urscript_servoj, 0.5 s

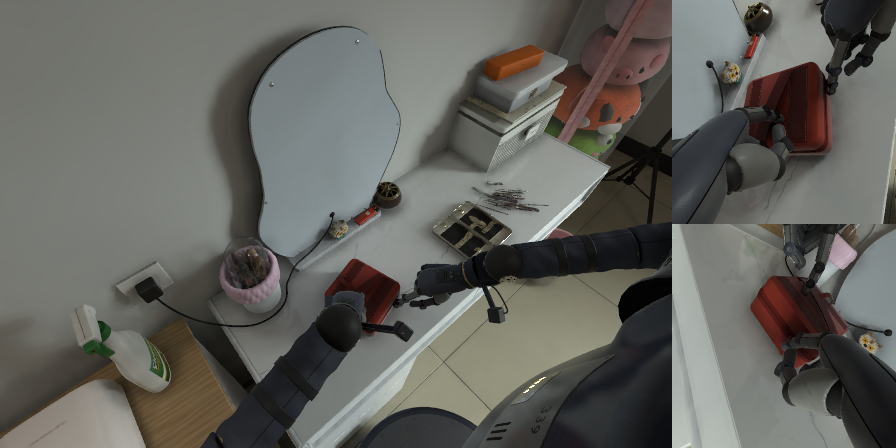R joints -6 60 -40 119 32 -28 7, 348 -193 20, 10 9 -99, 71 70 13, 0, tips 33 78 94, 30 110 122, 5 40 64, -10 38 59, -22 37 54. L joints 43 28 -78 114 30 -69 38, 390 -10 78, -9 7 -99, -70 70 11, 0, tips 33 -78 95, 29 -115 119, 6 -40 64, -10 -38 59, -22 -37 55. Torso joints 737. Camera 175 179 810, 49 -36 -79, -62 -78 -3
servoj([-0.1055, 1.0389, -0.7050, 2.0841, 0.5629, -0.4878, 0.1295]) # right
rq_move(255) # right
set_thumb([0.033, 0.078, 0.094]) # right
set_index([0.030, 0.110, 0.122]) # right
set_middle([0.005, 0.040, 0.064]) # right
set_ring([-0.010, 0.038, 0.059]) # right
set_little([-0.022, 0.037, 0.054]) # right
servoj([0.7464, 0.4871, -1.3656, 1.9878, 0.5265, -1.2097, 0.6570]) # left
rq_move(255) # left
set_thumb([0.033, -0.078, 0.095]) # left
set_index([0.029, -0.115, 0.119]) # left
set_middle([0.006, -0.040, 0.064]) # left
set_ring([-0.010, -0.038, 0.059]) # left
set_little([-0.022, -0.037, 0.055]) # left
set_torso([0.737])

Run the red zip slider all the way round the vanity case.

servoj([0.4096, 1.1623, -1.1312, 1.8520, 1.5774, -0.4309, -0.8347]) # right
rq_move(253) # right
set_index([0.027, 0.112, 0.121]) # right
set_middle([0.005, 0.041, 0.064]) # right
servoj([0.7621, 0.4448, -1.3860, 1.9144, 0.5760, -1.2684, 0.6395]) # left
set_thumb([0.033, -0.079, 0.094]) # left
set_index([0.028, -0.100, 0.125]) # left
set_ring([-0.010, -0.038, 0.058]) # left
set_torso([0.736])
